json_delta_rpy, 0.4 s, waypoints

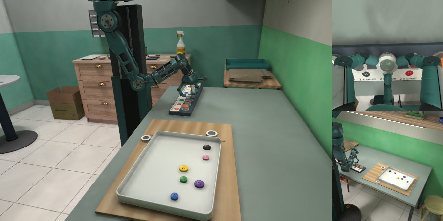R -60 391 46, 0 1 -100, 80 -60 0, 43, tips 0 -31 137, 25 14 135, -25 15 135. Base. Camera 1164 508 509, -89 -20 -41, -20 98 -4

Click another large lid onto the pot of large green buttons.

{"arm": {"position": {"x": 0.0, "y": 0.1, "z": 2.4}, "rotation": {"roll": -0.3, "pitch": -0.1, "yaw": 0.0}, "grip": 0.19, "thumb": {"thumb_x": 0.0, "thumb_y": 6.0, "thumb_z": -2.5}, "index": {"index_x": -9.1, "index_y": -5.0, "index_z": -4.1}, "middle": {"middle_x": 9.1, "middle_y": -5.1, "middle_z": -3.8}}}
